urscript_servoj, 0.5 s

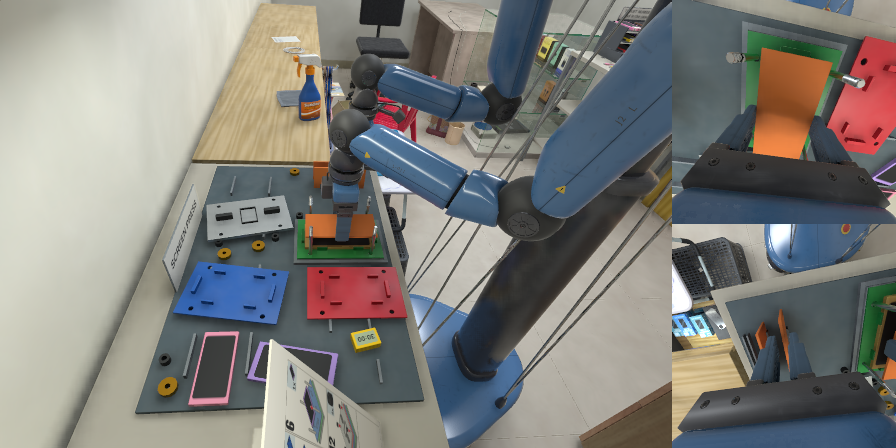R joints 3 -15 121 0 -106 -4, 337 -229 102, 0 0 -100, -1 100 0, 18. L joints -37 5 95 0 -100 37, 392 -16 72, 0 0 -100, 0 100 0, 74. Torso joints 790. Base. Camera 470 555 593, -9 -73 -68, -100 6 6
servoj([0.0557, -0.2634, 2.1091, 0.0028, -1.8450, -0.0624]) # right
rq_move(207) # right
servoj([-0.6382, 0.0912, 1.6534, -0.0006, -1.7459, 0.6428]) # left
rq_move(54) # left
set_torso([0.790])
set_base([0.000, 0.000, 0.0000])

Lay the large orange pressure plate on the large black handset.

servoj([0.0563, -0.2630, 2.1079, 0.0034, -1.8440, -0.0627]) # right
servoj([-0.6378, 0.0950, 1.5794, -0.0006, -1.6757, 0.6424]) # left
rq_move(70) # left
set_base([0.000, 0.000, 0.0002])
